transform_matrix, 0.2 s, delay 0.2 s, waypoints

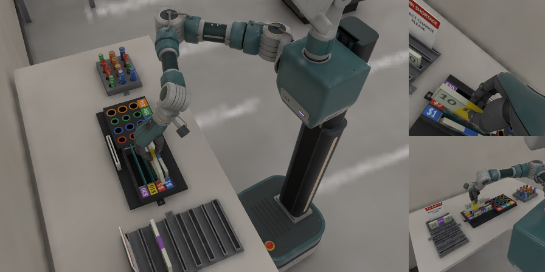R 538 -109 157, -8 1 -100, 99 -14 -8, 6, tips 15 36 124, 24 58 125, 6 57 126, -10 43 56, -22 42 51. Base. Camera 784 588 1179, -32 -52 -79, -86 51 1
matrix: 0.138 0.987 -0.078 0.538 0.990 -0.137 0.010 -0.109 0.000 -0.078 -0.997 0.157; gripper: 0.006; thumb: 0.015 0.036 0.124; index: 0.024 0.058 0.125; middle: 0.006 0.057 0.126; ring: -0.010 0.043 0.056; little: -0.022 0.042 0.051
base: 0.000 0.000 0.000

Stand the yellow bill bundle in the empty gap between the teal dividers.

matrix: 0.140 0.987 -0.083 0.561 0.990 -0.140 0.006 -0.164 -0.006 -0.083 -0.997 0.131; gripper: 0.000; thumb: 0.016 0.049 0.120; index: 0.023 0.052 0.123; middle: 0.006 0.050 0.122; ring: -0.010 0.042 0.056; little: -0.021 0.042 0.051
